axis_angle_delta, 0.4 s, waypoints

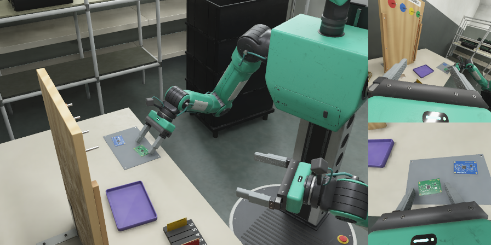R 487 -422 20, 70 -14 -70, -20 -98 -1, 74. L 640 102 296, 25 -97 -7, -96 -25 9, 110. Camera 1225 416 884, -62 -54 -57, -66 75 0

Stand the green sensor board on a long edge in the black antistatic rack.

right position: 0.1 0.0 -0.4; rotation: -0.62 -0.78 -0.13 0.2; gripper: 3.4
left position: 0.0 0.0 0.0; rotation: -0.34 -0.94 0.00 0.1
